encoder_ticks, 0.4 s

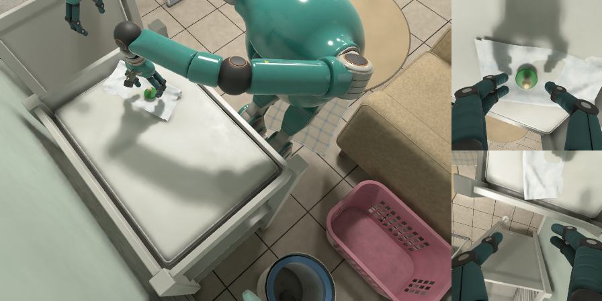R joints 140 92 -96 82 110 -105 -1, 499 -429 1080, 0 0 -100, 93 36 0, 80, tips 0 -49 146, 12 48 147, -12 48 147. L joints 135 3 -84 45 -70 90 6, 481 -203 949, 0 0 -100, 45 -89 0, 60, tips 0 39 145, 12 -38 146, -12 -38 147. Torso joints 393. Camera 686 422 1837, -26 -30 -92, -76 65 0
3646,3099,954,2985,3296,854,2032,80,0,-49,146,12,48,147,-12,48,147,3586,2085,1091,2557,1251,3073,2117,60,0,39,145,12,-38,146,-12,-38,147,393

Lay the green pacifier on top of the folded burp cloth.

3646,3099,954,2986,3296,854,2033,80,0,-49,146,12,48,147,-12,48,147,3645,2147,1129,2621,1284,3129,2149,60,0,39,145,12,-38,147,-12,-38,147,393
